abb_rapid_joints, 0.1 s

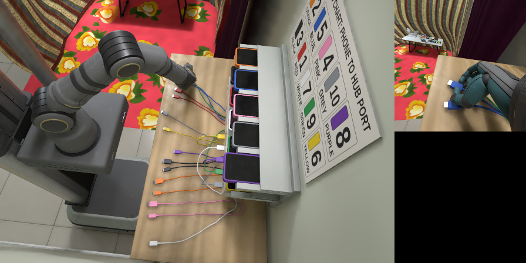R joints -19 48 19 103 -106 -30 91, 348 373 3, -43 25 -87, 47 88 2, 6, tips 15 25 90, 15 51 91, 5 36 62. Torso joints 527. Base. Camera 459 -325 832, -1 46 -89, 99 10 4
MoveAbsJ [-18.5,47.8,18.7,103.0,-106.1,-29.8,90.8], vmax, fine, tool0;
g_MoveTo 5.9;
Set_thumb [14.7,25.4,90.2];
Set_index [15.2,51.5,91.3];
Set_middle [5.3,36.3,62.1];
Set_torso [527.4];
Set_base [0.0,0.0,0.0];

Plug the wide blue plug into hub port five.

MoveAbsJ [-19.7,48.9,19.0,101.7,-105.7,-28.8,91.1], vmax, fine, tool0;
g_MoveTo 1.8;
Set_thumb [14.8,27.9,89.6];
Set_index [15.8,49.6,90.1];
Set_middle [5.3,36.3,59.5];
